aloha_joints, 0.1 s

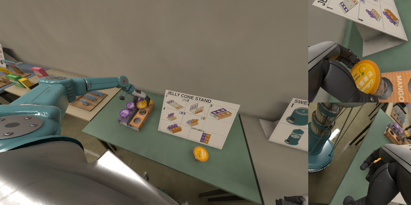R joints 27 77 -31 119 103 -76 -66, 320 -323 233, 2 -14 -99, -12 98 -14, 42, tips 15 8 118, 15 86 118, 6 44 74. L joints 61 65 -78 76 113 -42 -55, 492 393 137, 0 0 -100, -67 74 0, 65, tips 15 -6 125, 21 -86 125, 4 -85 125. Torso joints 396. Base. Head 33 45. Camera 109 44 675, 59 38 -71, 54 -84 0
[1.056, 1.138, -1.363, 1.327, 1.973, -0.738, -0.968, 0.68, 0.015, -0.006, 0.125, 0.021, -0.086, 0.125, 0.004, -0.085, 0.125, 0.469, 1.351, -0.540, 2.069, 1.792, -1.329, -1.152, 0.44, 0.015, 0.008, 0.118, 0.015, 0.086, 0.118, 0.006, 0.044, 0.074, 0.396, 0.000, 0.000, 0.000, 0.568, 0.789]

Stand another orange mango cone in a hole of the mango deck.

[1.019, 1.091, -1.389, 1.253, 2.025, -0.692, -1.052, 0.52, 0.016, -0.015, 0.125, 0.021, -0.079, 0.125, 0.004, -0.081, 0.125, 0.467, 1.352, -0.541, 2.069, 1.791, -1.327, -1.153, 0.44, 0.015, 0.008, 0.118, 0.015, 0.086, 0.118, 0.006, 0.044, 0.075, 0.396, 0.000, 0.000, 0.000, 0.568, 0.789]
